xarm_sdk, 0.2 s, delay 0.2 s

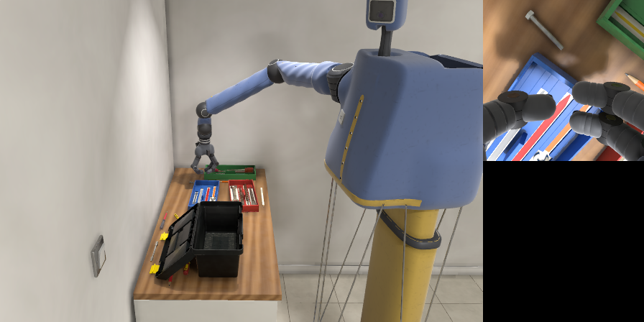R 596 -824 88, 2 -3 -100, -92 -40 -1, 13, tips 0 -19 158, 15 17 160, -15 17 160. Base. Camera 718 1294 1061, -14 -91 -39, -99 15 1
arm.set_servo_cartesian([596.4, -824.5, 88.2, -179.7, -1.9, -66.2])
arm.set_gripper_position(72)
arm.move_thumb(0.0, -18.6, 158.4)
arm.move_index(15.2, 16.8, 160.3)
arm.move_middle(-15.2, 16.8, 160.3)
base.move(0.0, 0.0, 0.0)

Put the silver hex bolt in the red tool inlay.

arm.set_servo_cartesian([631.0, -855.7, 86.7, -180.0, -1.1, -34.9])
arm.set_gripper_position(70)
arm.move_thumb(0.0, -18.3, 158.6)
arm.move_index(15.2, 16.9, 159.8)
arm.move_middle(-15.2, 17.0, 159.8)
